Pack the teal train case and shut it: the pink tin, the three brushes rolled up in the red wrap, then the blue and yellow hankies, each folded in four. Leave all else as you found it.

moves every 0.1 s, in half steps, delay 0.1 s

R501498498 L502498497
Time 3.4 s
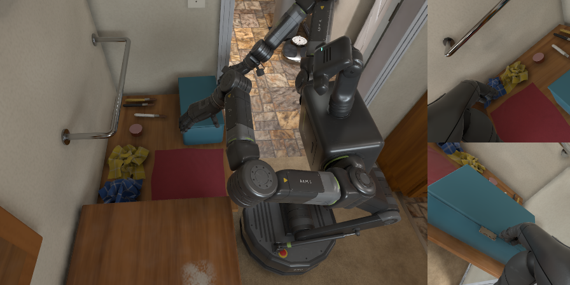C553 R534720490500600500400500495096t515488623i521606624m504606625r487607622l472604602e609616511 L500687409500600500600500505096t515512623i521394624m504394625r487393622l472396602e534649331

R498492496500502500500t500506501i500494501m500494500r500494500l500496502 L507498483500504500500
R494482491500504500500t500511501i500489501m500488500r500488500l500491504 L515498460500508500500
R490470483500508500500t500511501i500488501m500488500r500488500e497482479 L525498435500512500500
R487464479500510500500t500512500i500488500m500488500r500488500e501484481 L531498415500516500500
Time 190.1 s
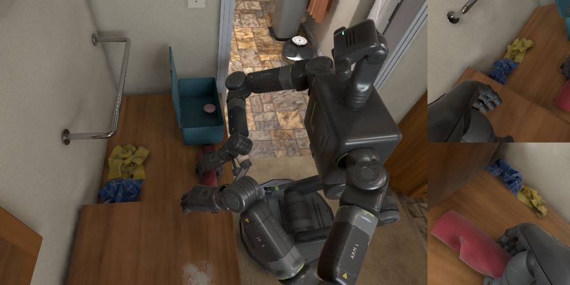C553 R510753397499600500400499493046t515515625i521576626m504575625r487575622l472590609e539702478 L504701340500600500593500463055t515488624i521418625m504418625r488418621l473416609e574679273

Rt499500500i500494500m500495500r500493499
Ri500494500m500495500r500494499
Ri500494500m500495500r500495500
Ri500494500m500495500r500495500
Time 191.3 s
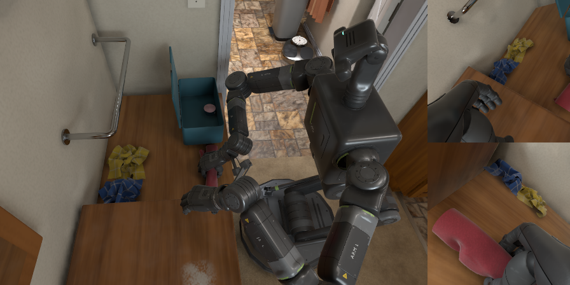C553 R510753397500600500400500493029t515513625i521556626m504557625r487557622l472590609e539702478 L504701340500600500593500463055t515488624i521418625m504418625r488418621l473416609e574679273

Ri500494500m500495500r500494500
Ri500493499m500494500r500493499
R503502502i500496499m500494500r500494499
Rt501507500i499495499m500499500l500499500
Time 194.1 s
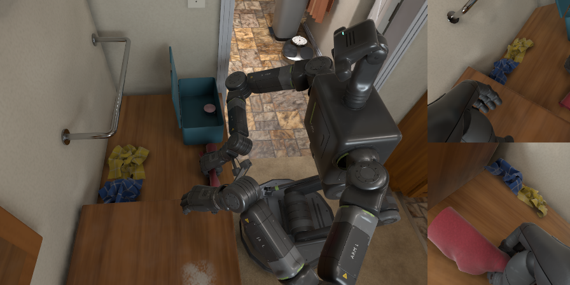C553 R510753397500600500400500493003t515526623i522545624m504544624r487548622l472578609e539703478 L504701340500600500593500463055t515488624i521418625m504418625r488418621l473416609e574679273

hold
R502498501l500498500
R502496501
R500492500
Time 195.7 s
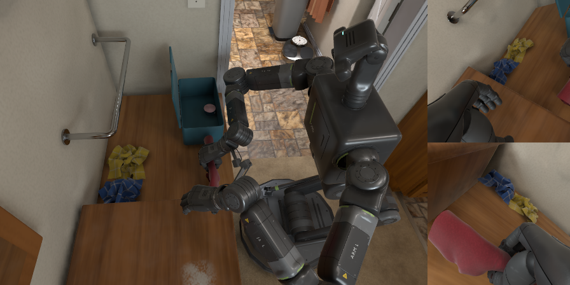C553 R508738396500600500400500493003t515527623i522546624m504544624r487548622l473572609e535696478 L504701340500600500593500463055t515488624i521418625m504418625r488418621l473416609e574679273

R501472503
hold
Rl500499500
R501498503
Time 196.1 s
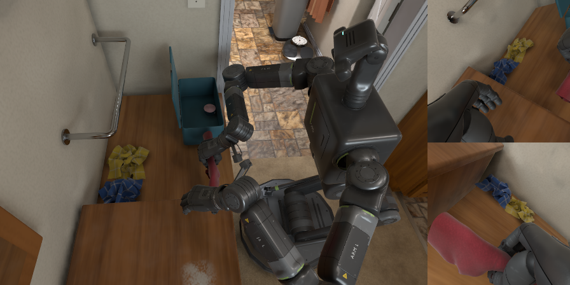C553 R508732397500600500400500492003t515527623i522546624m504544624r487548622l472572609e534693478 L504701340500600500593500463055t515488624i521418625m504418625r488418621l473416609e574679273

hold
Rl500499500
R502498501
hold
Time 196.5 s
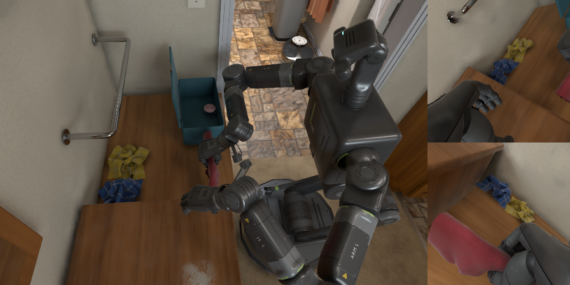C553 R508732397500600500400500492003t515527623i522546624m504544624r487548622l472571609e534693478 L504701340500600500593500463055t515488624i521418625m504418625r488418621l473416609e574679273

hold
Rl500499500
hold
hold
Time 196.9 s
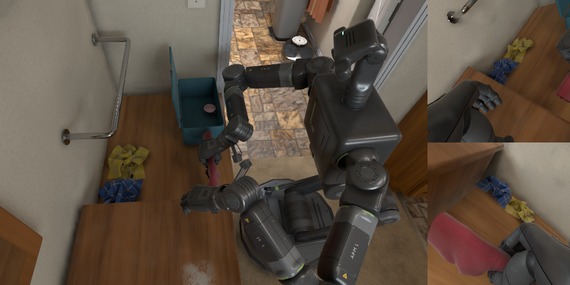C553 R508732397500600500400500492003t515527623i522546624m504544624r487548622l472570609e534693478 L504701340500600500593500463055t515488624i521418625m504418625r488418621l473416609e574679273

hold
Rl500499500
hold
hold
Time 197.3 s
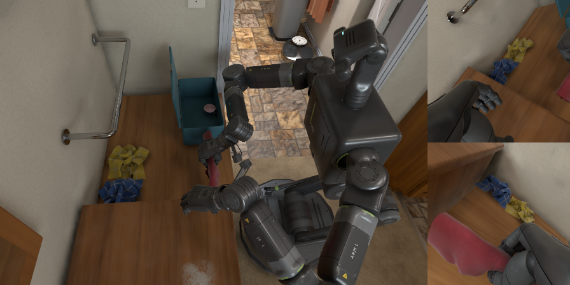C553 R508732397500600500400500492003t515527623i522546624m504544624r487548622l472570609e534693478 L504701340500600500593500463055t515488624i521418625m504418625r488418621l473416609e574679273

hold
Rl501499500
hold
hold
hold
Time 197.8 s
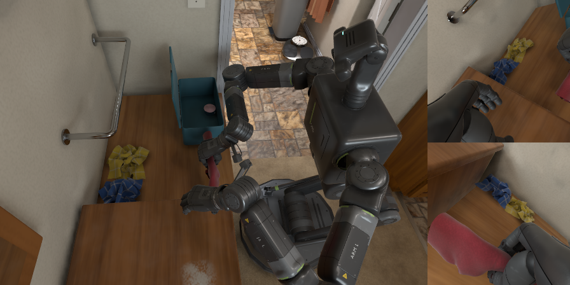C553 R508732397500600500400500492003t515527623i522546624m504544624r487548622l472568609e534693478 L504701340500600500593500463055t515488624i521418625m504418625r488418621l473416609e574679273

hold
hold
hold
hold
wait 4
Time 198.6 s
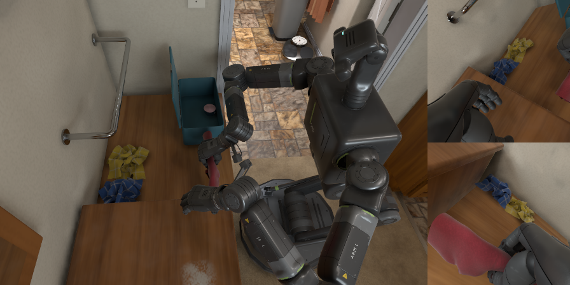C553 R508732397500600500400500492003t515527623i522546624m504544624r487548622l473568609e534693478 L504701340500600500593500463055t515488624i521418625m504418625r488418621l473416609e574679273

hold
hold
hold
hold
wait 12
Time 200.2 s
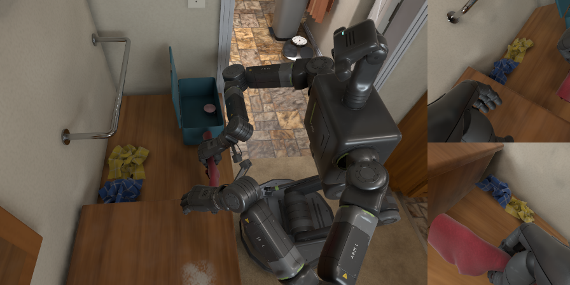C553 R508732397500600500400500492003t515527623i522546624m504544624r487548622l473568609e534693478 L504701340500600500593500463055t515488624i521418625m504418625r488418621l473416609e574679273

hold
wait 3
R501476503
R498454506500498500500
R497440508
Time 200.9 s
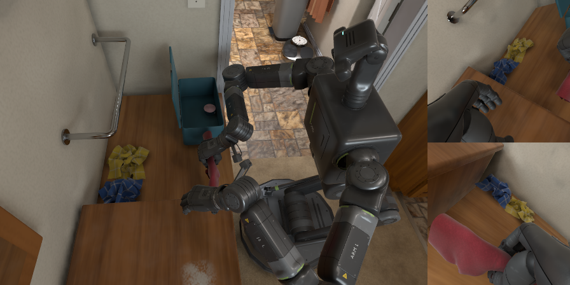C553 R508731397500600500400500492003t515527623i522546624m504544624r487548622l473568609e534693478 L504701340500600500593500463055t515488624i521418625m504418625r488418621l473416609e574679273

R499440509500498500500
R498446511498498499500e493468507
R495454514
R494468527499498502500
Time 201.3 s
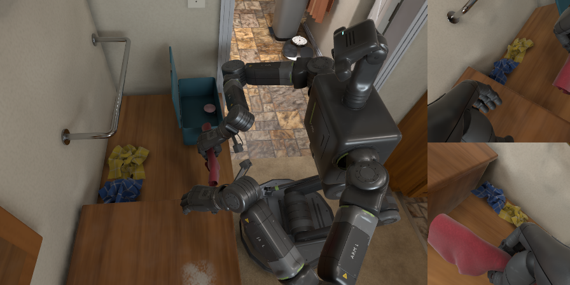C553 R507720398500600500400500490003t515527623i522546624m504544624r487548622l473568609e532687479 L504701340500600500593500463055t515488624i521418625m504418625r488418621l473416609e574679273

R494480542501498503500
R491486564501498503500
R487488583499498504500
R487490598498498506500
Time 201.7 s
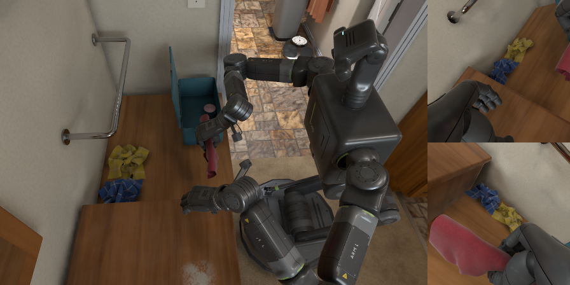C553 R505715406499600500401499489003t515527623i522546624m504544624r487548622l473568609e535684487 L504701339500600500593500463055t515488624i521418625m504418625r488418621l473416609e574679273

R486492602498498506500e557486597
R486494599499500504500e562482590
R485496596501500506500e565484583
R488498586501500506500e562488569
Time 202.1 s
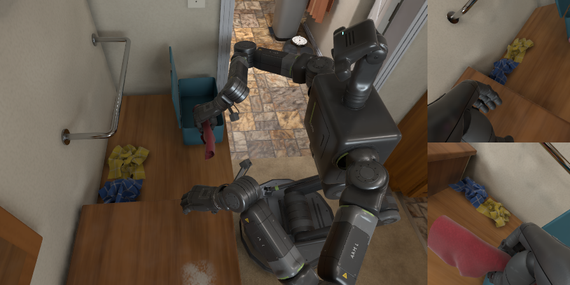C553 R502714426495600499401495488003t515527623i522546624m504544624r487548622l473568609e546682506 L504701340500600500593500463055t515488624i521418625m504418625r488418621l473416609e574679273

R488500581499500504500
R488500579499500504500
R486504580499500504500
R486506580499498504500
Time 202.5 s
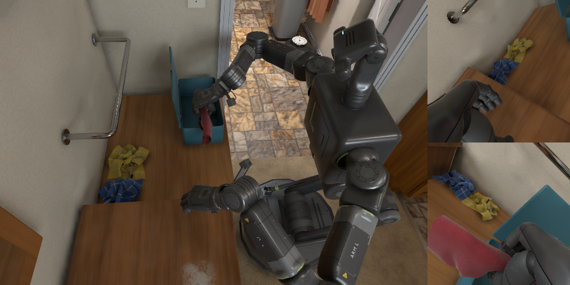C553 R499714444491600499401491488003t515527623i522546624m504544624r487548622l473568609e559679520 L504701340500600500593500463055t515488624i521418625m504418625r488418621l473416609e574679273

R486506578
R488506574499500504500
R489506570
R489506563499500504500
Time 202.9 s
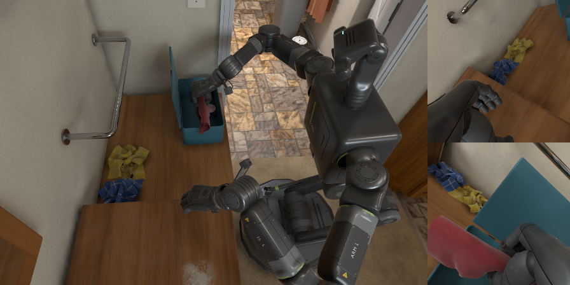C553 R495716460489599498401489487003t515527623i522546624m504544624r487548622l472568609e572676528 L504701340500600500593500463055t515488624i521418625m504418625r488418621l473416609e574679273

R489504555
R494504544
R495500535501500503500
R499498519
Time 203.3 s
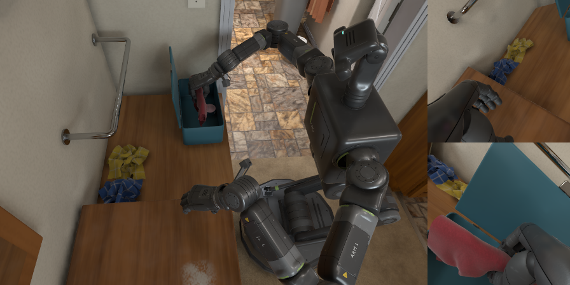C553 R493717472487599498402487487003t515527623i522546624m504544624r487548622l472568609e580674532 L504701340500600500593500463055t515488624i521418625m504418625r488418621l473416609e574679273

L503498499
hold
R501498498r501497499
hold
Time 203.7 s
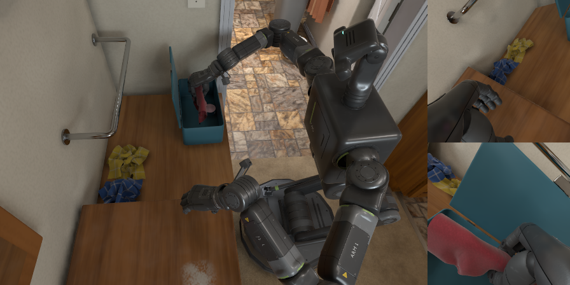C553 R493717474486599498402486487003t515527623i522546624m504544625r487548622l472568609e582673532 L504701340500600500593500463055t515488624i521418625m504418625r488418621l473416609e574679273

hold
hold
hold
hold
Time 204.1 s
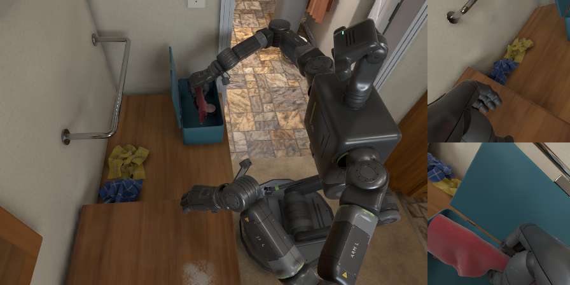C553 R493717474486599498402486487003t515527623i522546624m504544624r487547622l473568609e582673532 L504701340500600500593500463055t515488624i521418625m504418625r488418621l473416609e574679273

hold
hold
hold
hold
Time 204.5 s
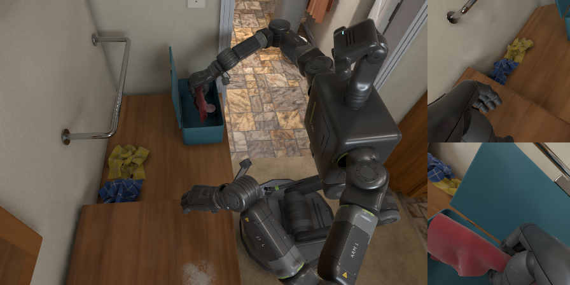C553 R493717474486599498402486487003t515527623i522546624m504544624r487547622l473568609e582673532 L504701340500600500593500463055t515488624i521418625m504418625r488418621l473416609e574679273

hold
hold
hold
hold
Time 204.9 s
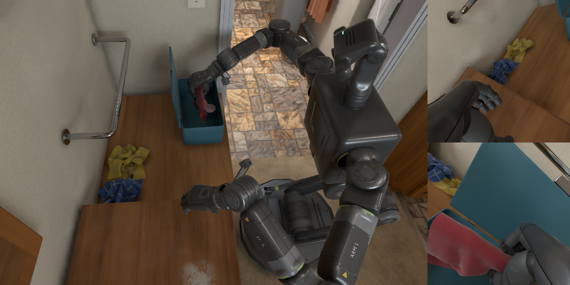C553 R493717474486599498402486487003t515527623i522546624m504544624r487547622l473568609e582673532 L504701340500600500593500463055t515488624i521418625m504418625r488418621l473416609e574679273

hold
hold
hold
hold
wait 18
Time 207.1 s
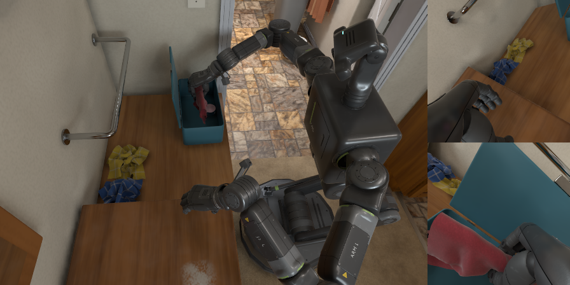C553 R493717474486599498402486487003t515527623i522546624m504544624r487547622l473568609e582673532 L504701340500600500593500463055t515488624i521418625m504418625r488418621l473416609e574679273

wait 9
R498508499
R495520497500502500500
R491532496
R489534498501504503500
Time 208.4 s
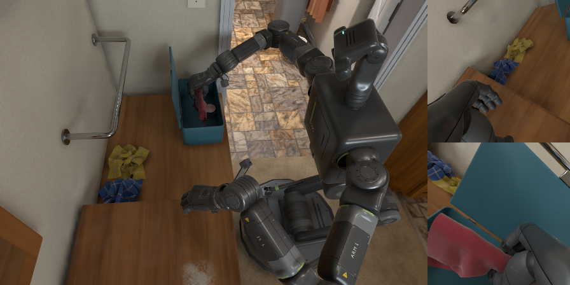C553 R492721474486599498402486488003t515527623i522546624m504544624r487547622l473568609e581674532 L504701340500600500593500463055t515488624i521418625m504418625r488418621l473416609e574679273

R489536498
R492536497e489508495
R492534497499502502500
R492530497501504503500
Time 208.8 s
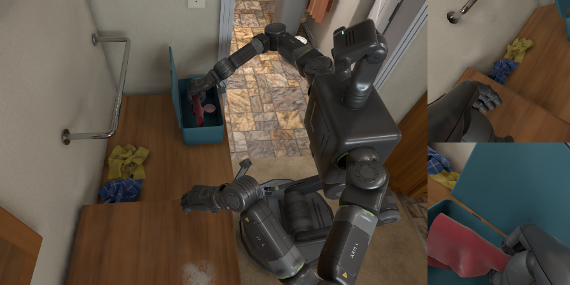C553 R489729473485599498402485489003t515527623i522546624m504544624r487547622l473568609e579677531 L504701340500600500593500463055t515488624i521418625m504418625r488418621l473416609e574679273

R494532498501504503500
R496530499
R497530501
R498526499501500503500
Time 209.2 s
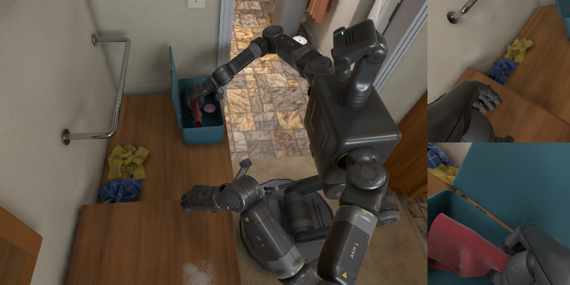C553 R487735473484599499402484491003t515527623i522546624m504544624r487547622l473568609e577679530 L504701340500600500593500463055t515488624i521418625m504418625r488418621l473416609e574679273

R500524500
R503522499500500500500
R504522501
R507522500
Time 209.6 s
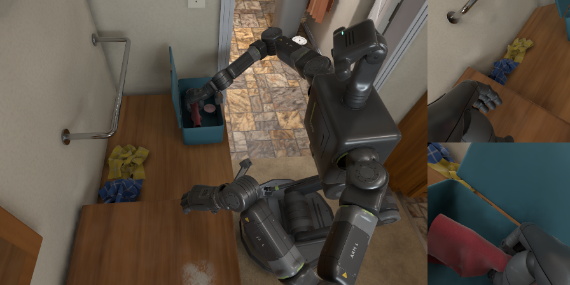C553 R487741473483599499402483491003t515527623i522546624m504544624r487547622l473568609e577682529 L504701340500600500593500463055t515488624i521418625m504418625r488418621l473416609e574679273

R507520500499500497500
R507518500
R506516499499500497500
R506514499
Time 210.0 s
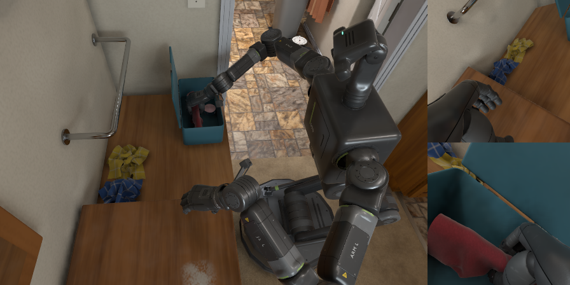C553 R488746474485599498402485491003t515527623i522546624m504544624r487547622l473568609e577683529 L504701340500600500593500463055t515488624i521418625m504418625r488418621l473416609e574679273

R506510499501500498500
R506508499
R504504501501500498500
hold
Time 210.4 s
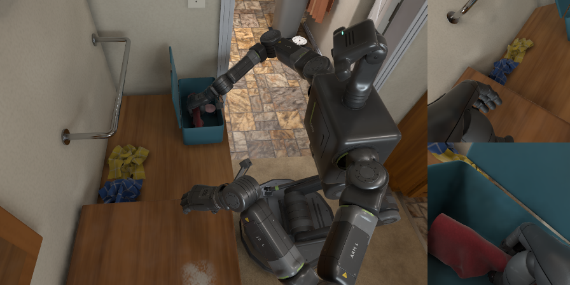C553 R489748473486599499401486491003t515527623i522546624m504544624r487547622l473568609e577684529 L504701340500600500593500463055t515488624i521418625m504418625r488418621l473416609e574679273

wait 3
R501496498
R501494496
hold
hold
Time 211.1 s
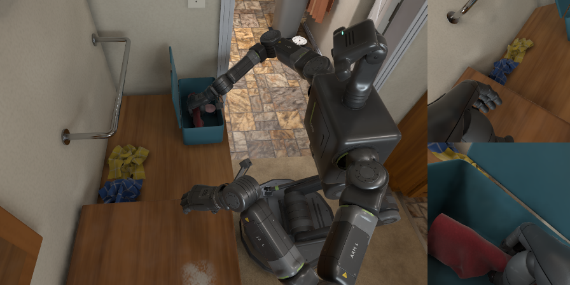C553 R489748473487599499401487491003t515527623i522546624m504544624r487547622l473568609e576684528 L504701340500600500593500463055t515488624i521418625m504418625r488418621l473416609e574679273

hold
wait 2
R502500501
R502502501
R502506501
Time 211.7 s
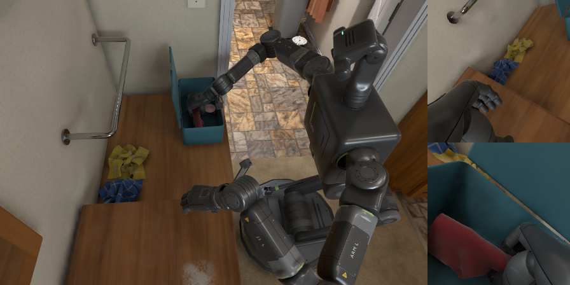C553 R489748473487599499401487491003t515527623i522546624m504544624r487547622l473568609e576684528 L504701340500600500593500463055t515488624i521418625m504418625r488418621l473416609e574679273

R503506499
R504506501
R504504501
R502506501
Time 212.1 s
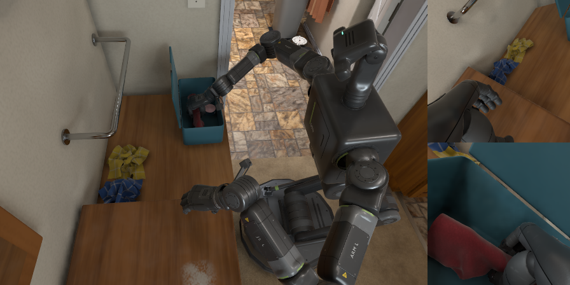C553 R489750473487599499401487491003t515527623i522546624m504544624r487547622l473568609e576685528 L504701340500600500593500463055t515488624i521418625m504418625r488418621l473416609e574679273

R502506501499502497500
R503506499
R501498498500500500500
hold
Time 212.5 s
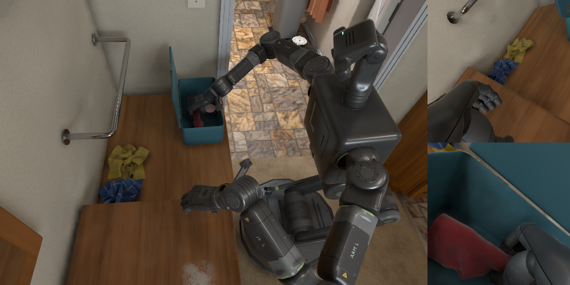C553 R490751473488599499401488492003t514528623i522546624m504544624r487547622l473568609e576685528 L504701340500600500593500463055t515488624i521418625m504418625r488418621l473416609e574679273

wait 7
R503496499t502512498
R504496501501500498500t501507499i499499499m500504500r500504500l500503501
Rt501494501i501516503m499521503r498519502l499511502
R504496501t501481501i501534502m499537502r499536501l500519500
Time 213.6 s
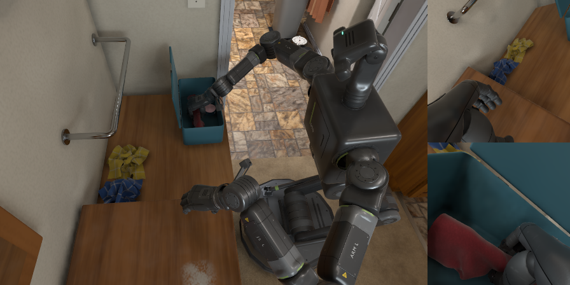C553 R490751473488599499401488492003t514528623i522547624m504545625r487548622l473569609e576685528 L504701340500600500593500463055t515488624i521418625m504418625r488418621l473416609e574679273

R504496501500498500500t500477501i500535501m500538501l501515499
R504498501499498497500t500480500i498522499m501523498r501522499l500510498
R504500501t500485499i498512498m501510498r501508498l500504499
R504498501t500488499i499506499m500505499r501505498
